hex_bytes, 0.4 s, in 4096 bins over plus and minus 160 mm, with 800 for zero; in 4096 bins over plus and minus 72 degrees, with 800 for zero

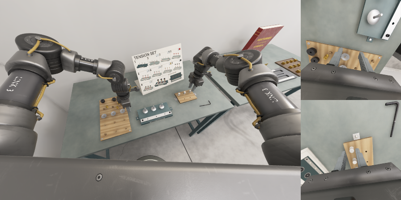R 327 591 543, 0 100 0, 30 0 -95, 29. L -150 573 358, 1 100 1, 30 0 -95, 50. Base. Camera 647, 0 81 59, 100 0 0

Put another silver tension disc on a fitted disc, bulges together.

800800800800800800BC660E7408FC8008008008C1800800800
